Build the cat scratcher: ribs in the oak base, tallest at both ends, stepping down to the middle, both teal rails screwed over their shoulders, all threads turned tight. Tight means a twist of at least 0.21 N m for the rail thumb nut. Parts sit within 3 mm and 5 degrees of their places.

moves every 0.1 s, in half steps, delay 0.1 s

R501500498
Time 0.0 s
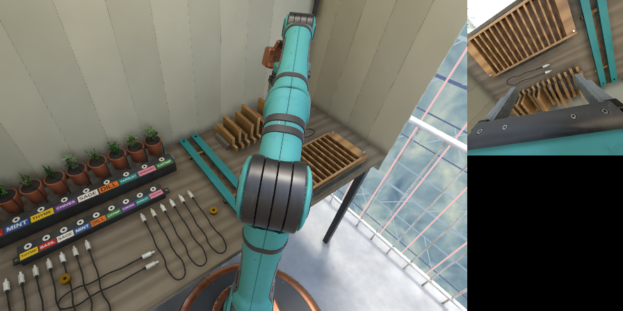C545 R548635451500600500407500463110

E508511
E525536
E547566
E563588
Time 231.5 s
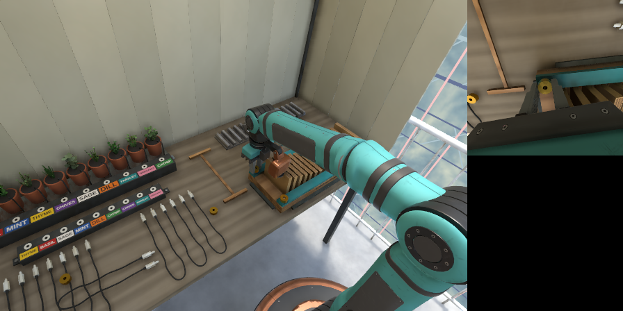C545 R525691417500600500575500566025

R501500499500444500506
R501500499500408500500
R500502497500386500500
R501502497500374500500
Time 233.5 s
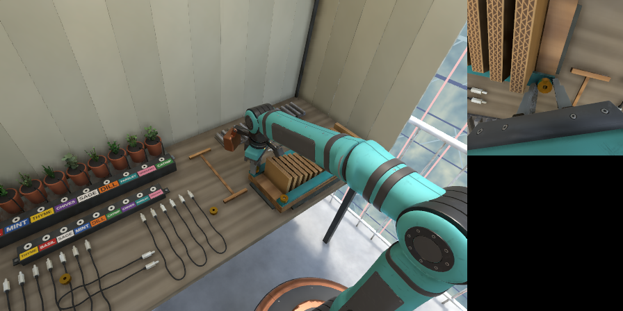C545 R525691417500600500462501407031

R502500498500368500500
R500500498500368500500
R500500498500368500500
R500502500500368500500
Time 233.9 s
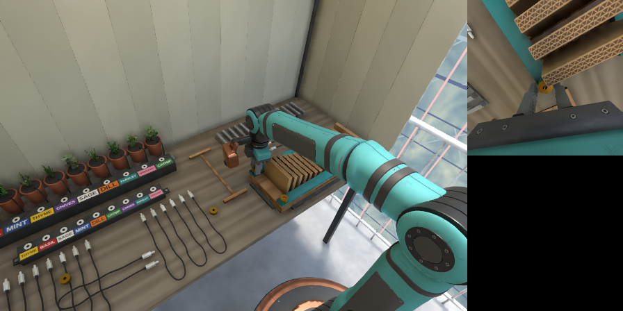C545 R525691417500600500543500410031

R501500498500370500500
R502500499500384500500
R501500497499404498500
R500500500499440498500
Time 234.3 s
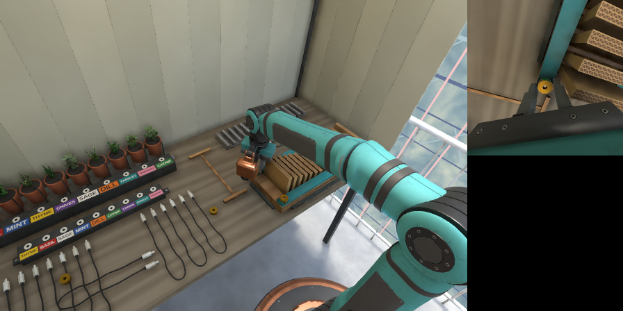C545 R525691417500600500595501468031

R500500498
hold
hold
hold
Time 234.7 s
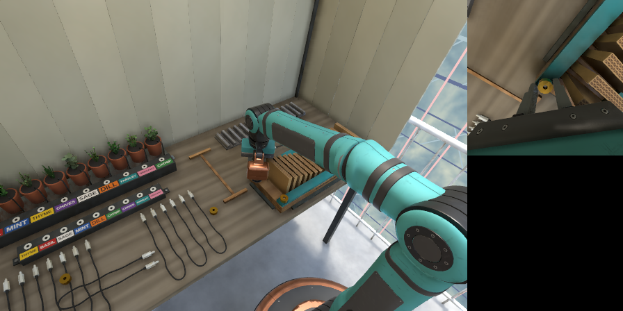C545 R525691417500600500600500494031

R502500500500526500469
R502500500500556500500
R500500498500592502500
R500500498502614502500
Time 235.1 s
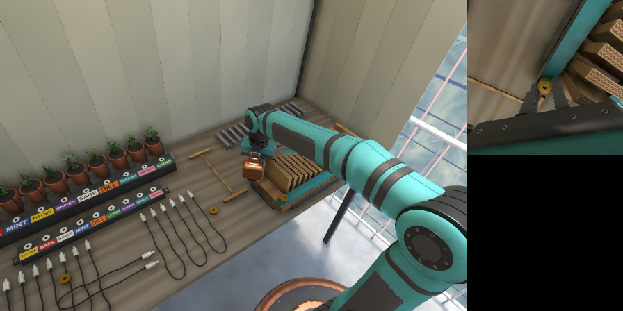C545 R525691417500600500597500474026

R499502498500628500500
R502502499500632500500
R501502499501632501500
R501502498502632501500
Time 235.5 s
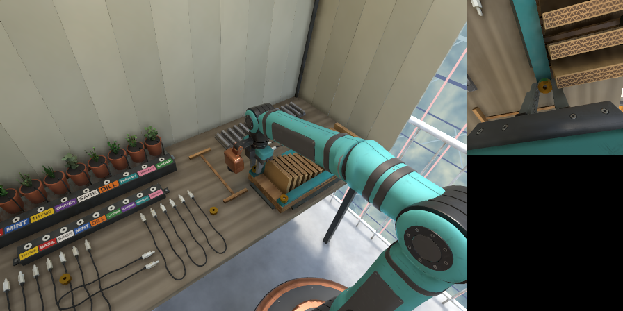C545 R525691417500600500549500413025

R501502498502632501500
R500502498502632500500
R500502498502632500500
R500502500500632500500
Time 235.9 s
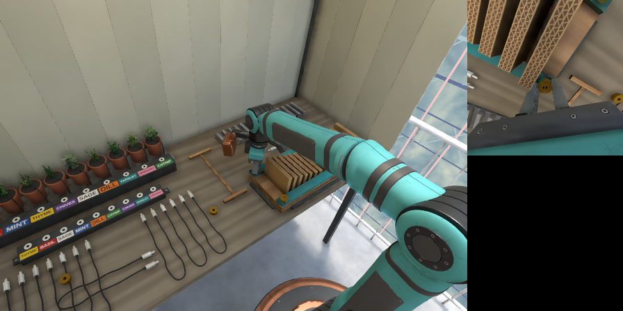C545 R525691417500600500469500405025

R500502500500632500500
R500502500502634499500
R500502500503634500500
R501502498503628499500
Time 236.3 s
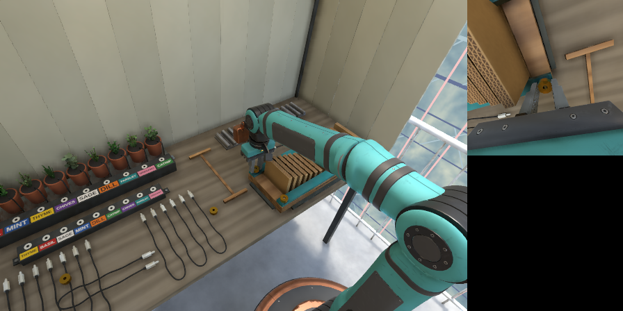C545 R525691417500600499409500459025

R501500498502600501500
R500500498500572500500
R500500500500550500500
R500500500500544500500
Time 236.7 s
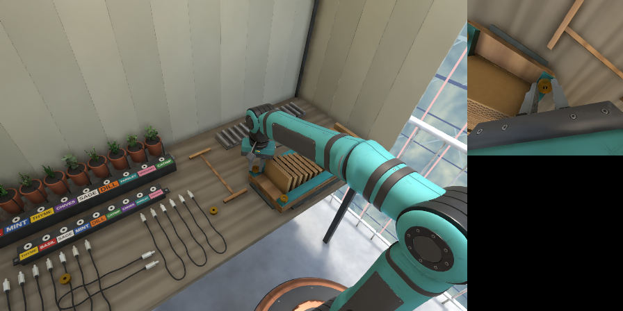C545 R525691417500600500401500514025

R500500500500542500500
R500500500500546500500
R502500499500572500500
R502502499500602500500
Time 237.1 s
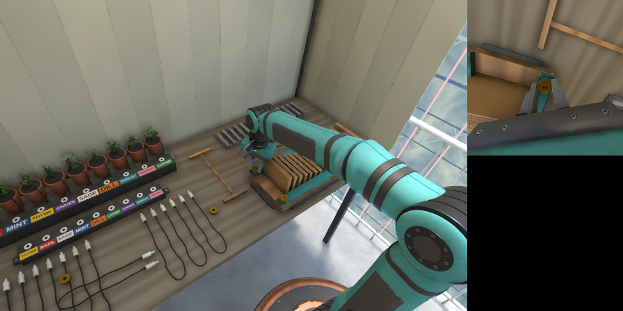C545 R525691417500600500411500545025

R502502499500624500500
R502502499500626500500
R501502498500604500500
R501500498500574500500
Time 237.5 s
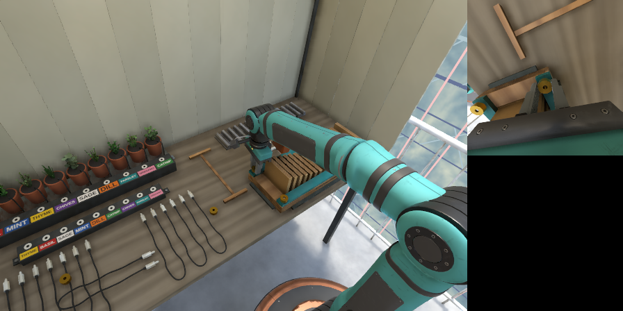C545 R525691417500600500464500593025

R501500498500552500500
R500500498500544500500
R500500498500544500500
R500500498500546500500
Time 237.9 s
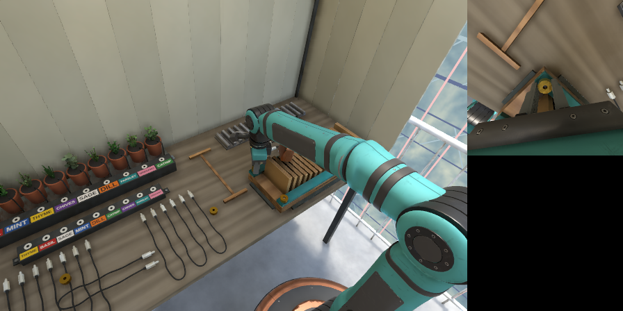C545 R525691417500600500499500600025

R500500498500568500500
R502500498500596500500
R502500500500608500500
R502500499500598500500
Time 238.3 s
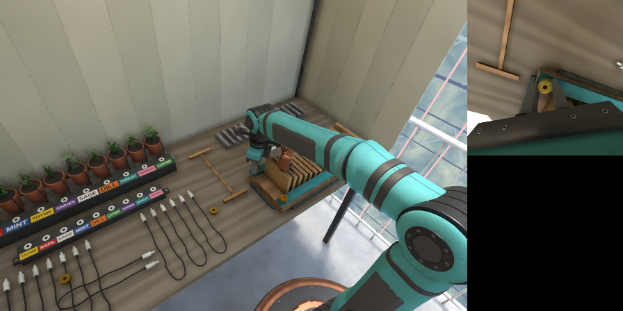C545 R525691417500600500545500590025

R502500499500566500500
hold
R501500499500510500500
hold
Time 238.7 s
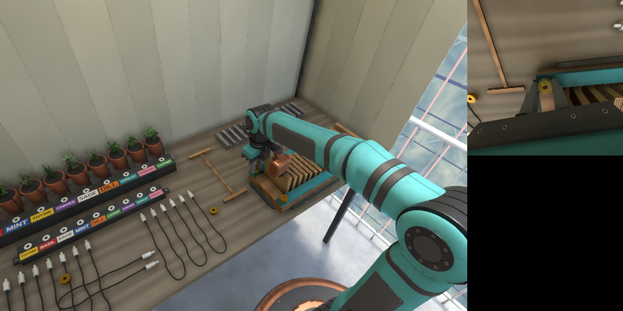C545 R525691417500600500574500567025

hold
R501500499500474500510
R501500499500444500506
R501500499500408500500
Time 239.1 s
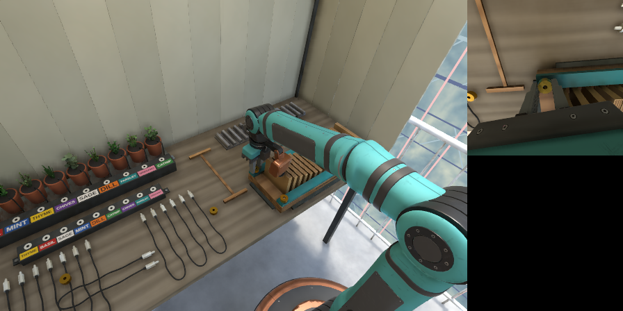C545 R525691417500600500572500569025

R500502497500386500500
R499502498500372500500
R499500498500368500500
R500500500500368500500
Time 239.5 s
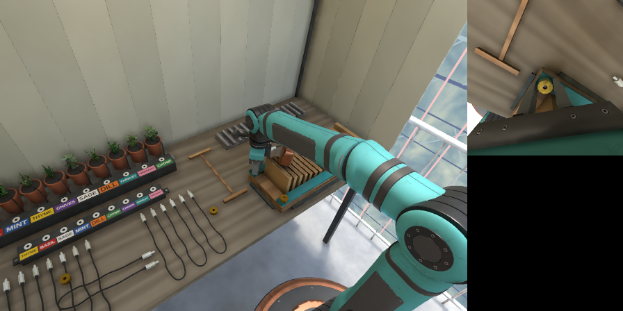C545 R525691417500600500505500600031

R502500498502368500500
R502500499502368501500
R502500496500368500500
R501500498500368500500
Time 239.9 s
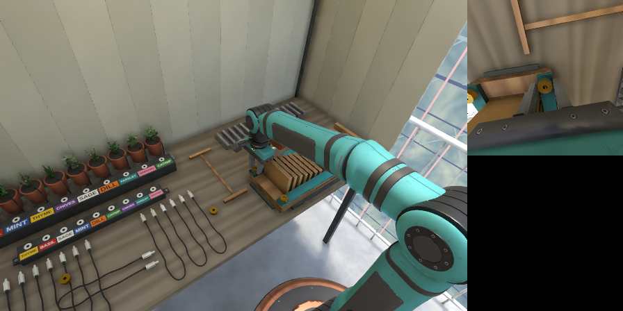C545 R525691417500600500430500571031

R502500499500368500500
R502500499501368502500
R499500498500368500500
R500502498502368500500
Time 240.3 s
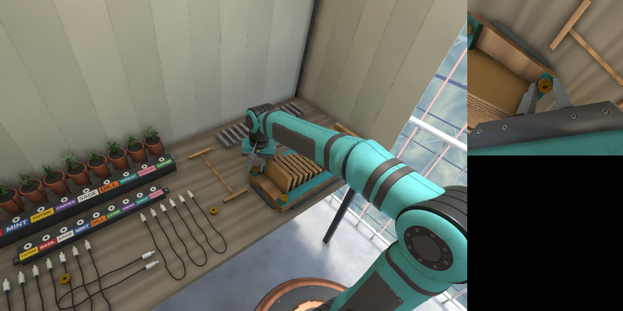C545 R525691417500600500400500507031

R500500498502368500500
R501500498500368500500
R501500498500368500500
R501500499500366500500
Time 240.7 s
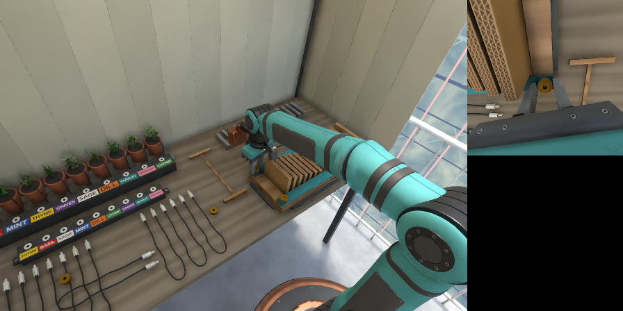C545 R525691417500600500435501424031

R502500499500366500500
R502500499500368500500
R500502500498368500500
R500500498498368500500
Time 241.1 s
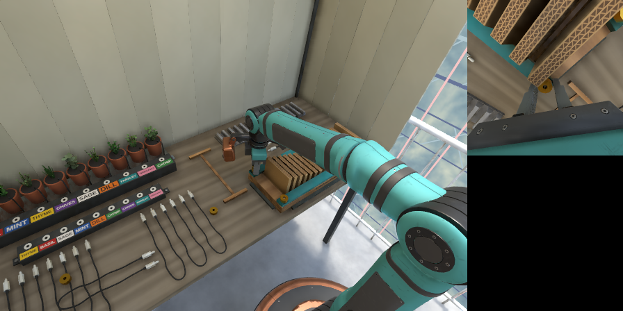C545 R525691417500600501513501401031

R500500498500368500500
R501500498500368500500
R501500498500370500500
R500502500499384498500
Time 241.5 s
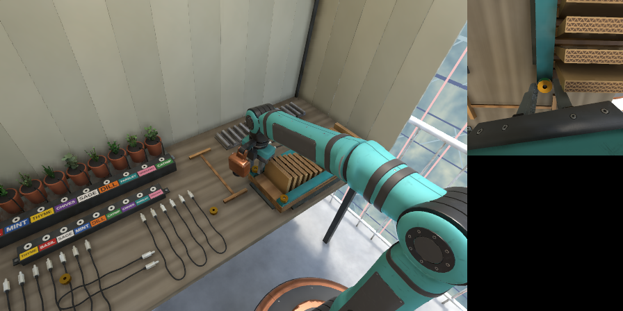C545 R525691417500600500582500443031

R502500499500404500500
R501500497500442500500
R502500498500474500500
hold
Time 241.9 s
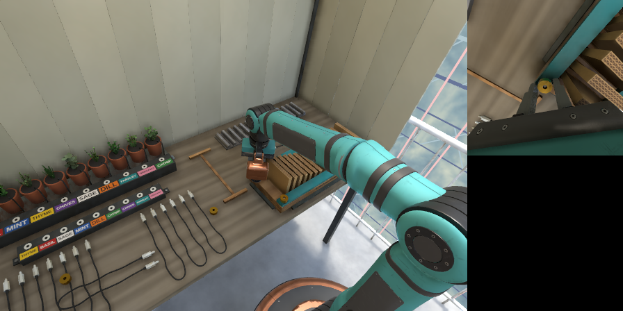C545 R525691417500600500600500493031

hold
hold
R500500498500526500469
R500500500500554500500
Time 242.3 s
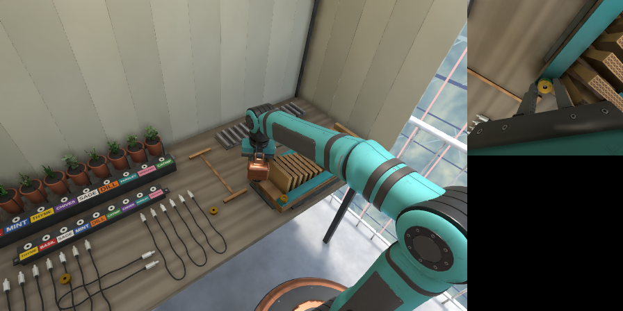C545 R525691417500600500600500494028

R500500500500590500500
R500500500500614500500
R500500500500630500500
R500500500500634500500
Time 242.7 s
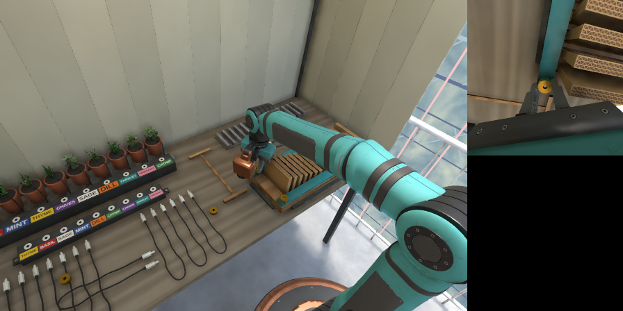C545 R525691417500600500581500441025

R500500500500634500500
R500500500500632500500
R500500500502632501500
R500500498502632500500
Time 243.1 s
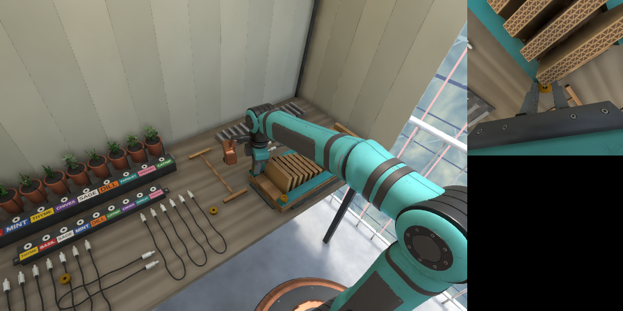C545 R525691417500600500521500402025

R500500498502634500500
R500500500502634500500
R500500500502632499500
R500500500502628499500
